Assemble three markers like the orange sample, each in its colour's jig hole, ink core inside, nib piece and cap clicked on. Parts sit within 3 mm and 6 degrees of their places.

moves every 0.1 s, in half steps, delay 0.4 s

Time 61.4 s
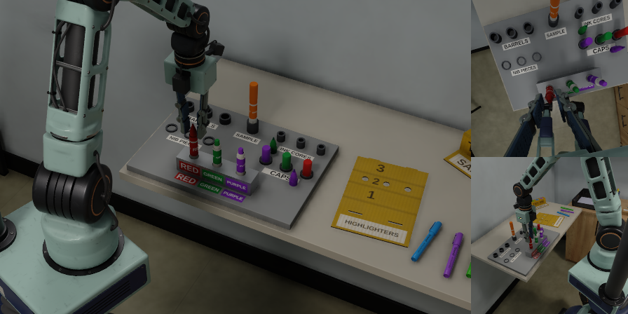C542 R483782578500600500589500454028e448657518

R569508521
R588530527
R597546529
R595554527e553544568
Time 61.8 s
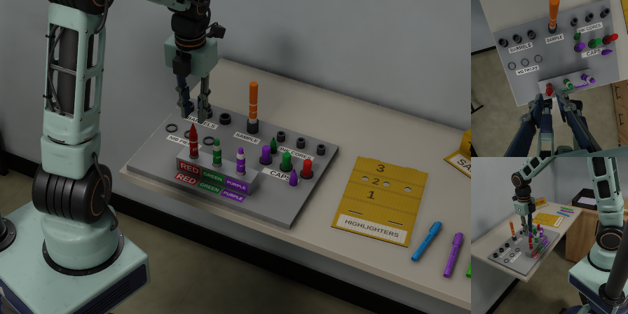C542 R486771579500600501589500454028e448656515

R593558528
R591558528
R586558525
R575556522
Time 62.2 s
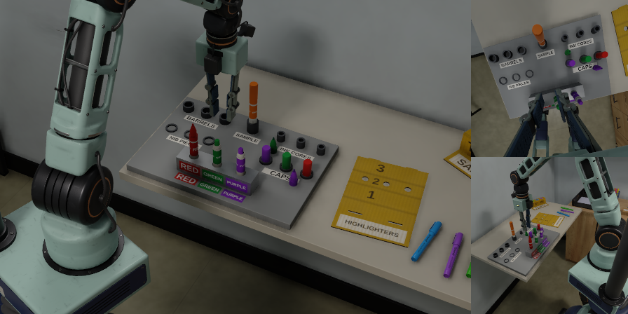C542 R505778585499600500589501454028e459664529

R551544517
R529530512
R512514506
hold
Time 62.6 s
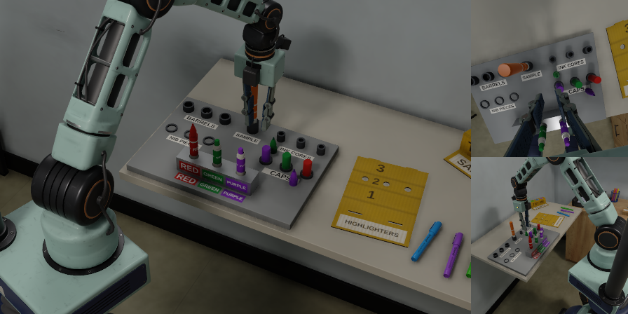C542 R523791591499600500589501454028e472676540

hold
R500498500
R500500500
R500508500
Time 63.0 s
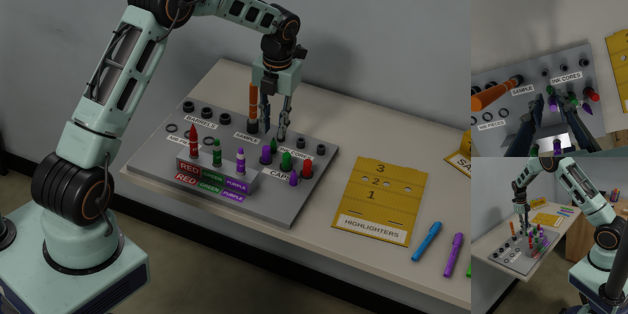C542 R529797593499600500589501454028e475680542

R500516500
R500528500
R500534500
R500536500
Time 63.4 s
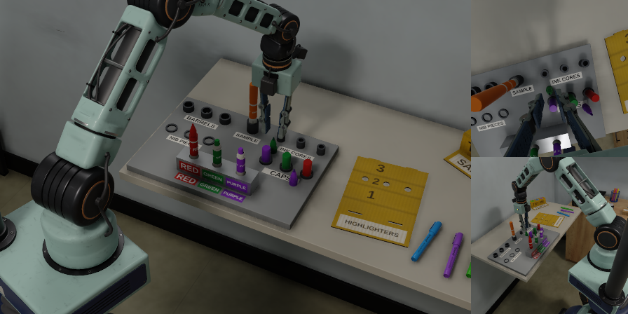C542 R529797593500600501589500454028e475680542

R500532500
R500520500
R500510500
hold
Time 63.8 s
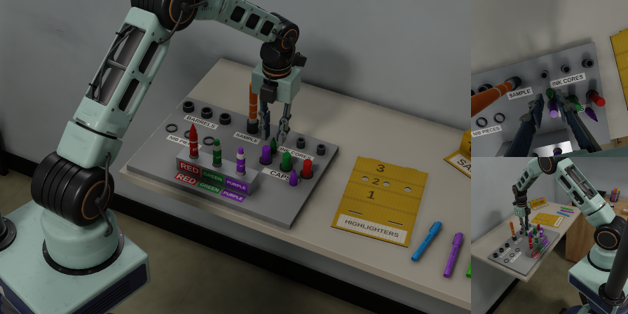C542 R529804593500600500589500454028e477683544

R500502500
R500500500500500500478
hold
hold
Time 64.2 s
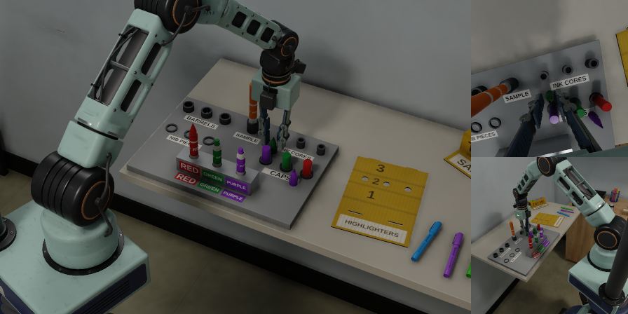C542 R529807593500600501589500454028e477684545

hold
hold
hold
hold
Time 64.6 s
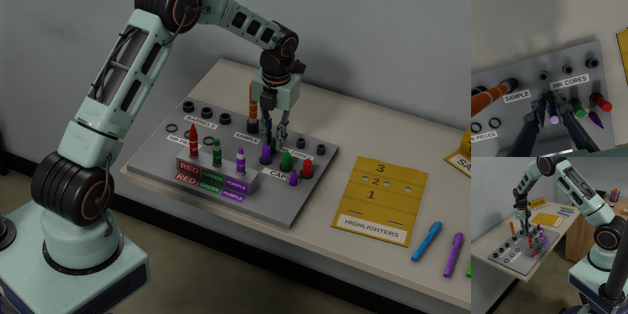C542 R529807593500600501589500454014e477684545

R500488500
R500474498
R495448495
R488428493
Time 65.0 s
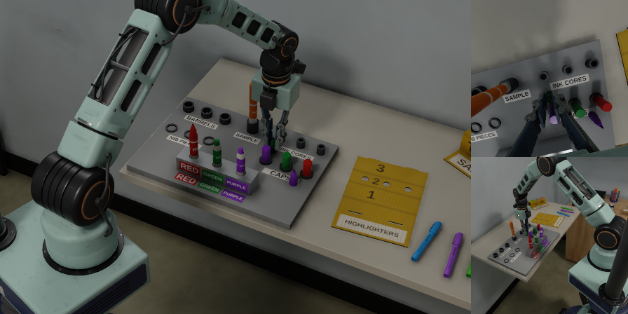C542 R529807593500600501589500454014e477684545

R473416482
R456418471
R439430461
R430440455
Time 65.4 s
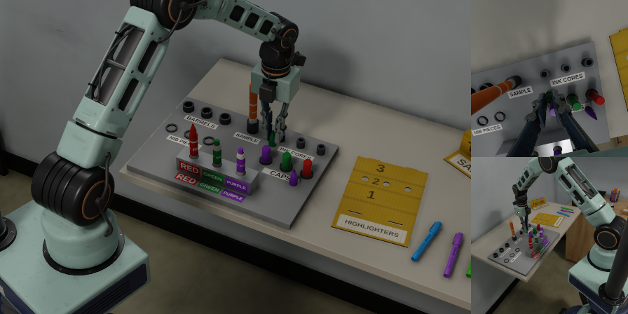C542 R528796593500600501589500454014e474678541

R423454452
R421464451
R423478452
R430490455
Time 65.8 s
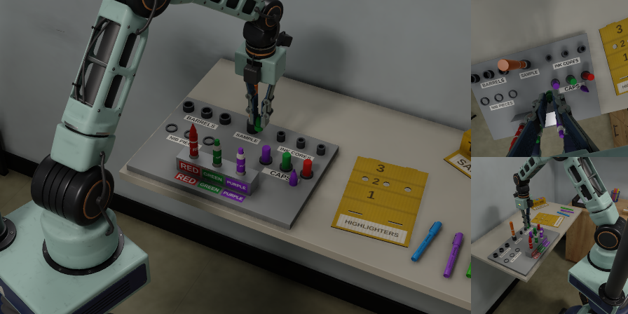C542 R516781584501600501589500454014e463665530

R451502468
R472510484
R488510494
hold
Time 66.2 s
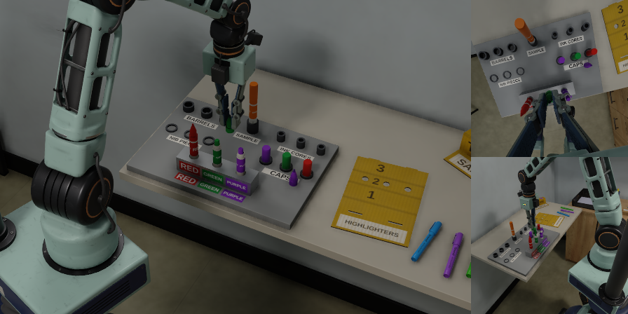C542 R500775574501600501589500454014e453657517

hold
hold
R500504502
R500510502
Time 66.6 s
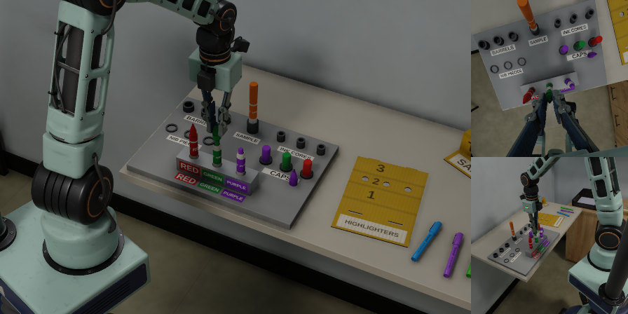C542 R496777571500600500589500454014e451656515

R500516502
R500520500
R500518500
R502516501
R500514500
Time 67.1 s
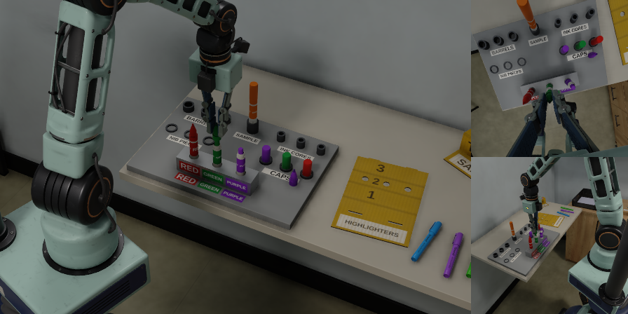C542 R497778572500600500589500454014e452656516

R500514500
R500512500
R500514500
R500516500
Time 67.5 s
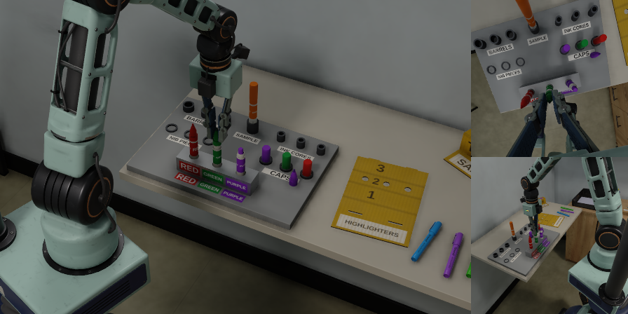C542 R497782572500600500589500454014e453657518

R500522500
R500526500
R500530498
R498530499
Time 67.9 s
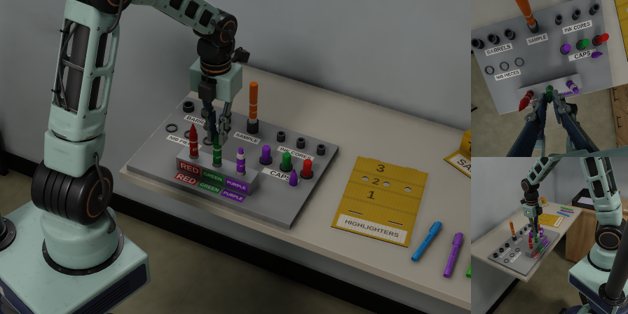C542 R497783572500600501589500454014e454658519

hold
R498510499
R500494498
R500486498
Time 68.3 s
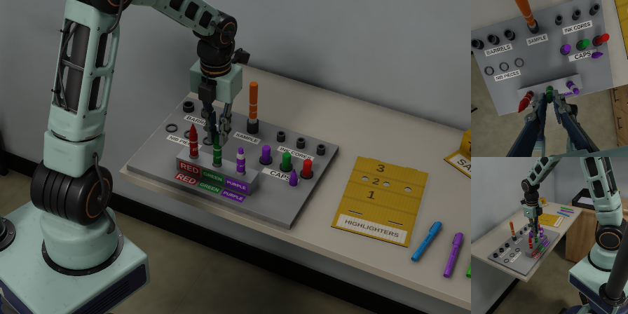C542 R497785572500600501589500454014e454658520

R500482498
hold
R500496500
hold
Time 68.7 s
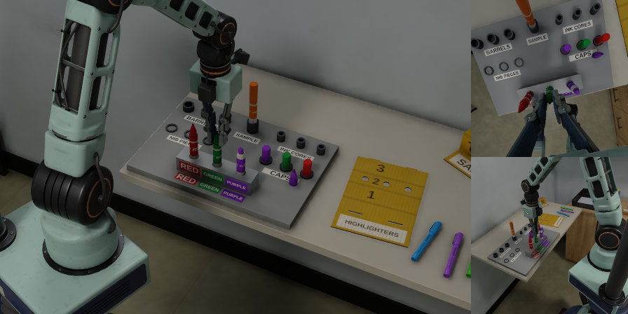C542 R497784572500600501589500454014e453658518

hold
R500508500
R500514500
R500512500
